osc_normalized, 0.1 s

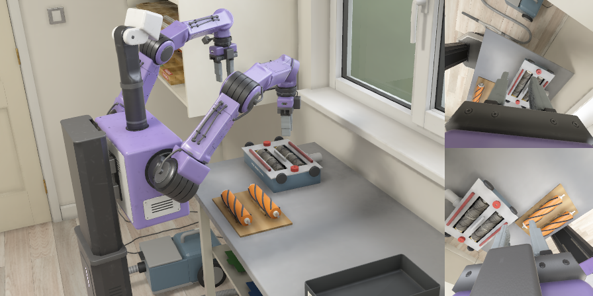R 548 -27 251, 0 -1 -100, -63 -78 1, 40. L 506 342 353, -1 -1 -100, 99 16 -1, 40. Base. Camera -382 -1545 964, 38 84 -40, 90 -44 -6

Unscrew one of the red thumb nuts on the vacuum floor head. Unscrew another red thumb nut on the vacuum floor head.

[0.060, 0.050, -0.121, 0.001, 0.002, -0.142, 0.14, 0.072, -0.034, -0.115, 0.000, 0.001, -0.307, 0.14, 0.000, 0.000, 0.000]
